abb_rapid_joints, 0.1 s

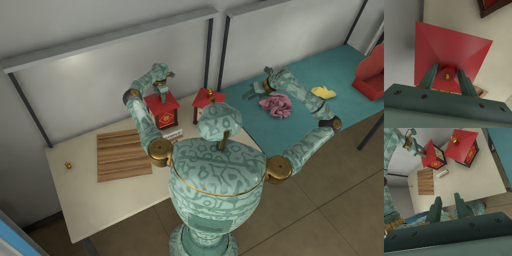R joints 112 47 -68 112 145 -95 -104, 400 -99 471, 17 58 -80, 48 -76 -45, 30. L joints 108 42 -114 64 135 -97 -5, 575 371 213, 0 1 -100, -80 -60 0, 49. Torso joints 388. Base. Camera -649 29 1445, 64 8 -77, 16 -99 3
T_ROB_R: MoveAbsJ [111.9,47.2,-67.7,111.9,145.4,-95.4,-103.9], vmax, fine, tool0;
T_ROB_R: g_MoveTo 29.8;
T_ROB_L: MoveAbsJ [107.6,42.2,-114.5,63.7,134.7,-96.8,-5.4], vmax, fine, tool0;
T_ROB_L: g_MoveTo 48.5;
Set_torso [388.0];
Set_base [0.0,0.0,0.0];

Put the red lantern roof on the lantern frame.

T_ROB_R: MoveAbsJ [112.0,47.2,-67.7,112.0,145.5,-95.4,-103.8], vmax, fine, tool0;
T_ROB_L: MoveAbsJ [109.1,42.4,-114.3,63.7,136.1,-99.0,-4.7], vmax, fine, tool0;
T_ROB_L: g_MoveTo 48.4;
Set_base [0.1,0.0,0.0];
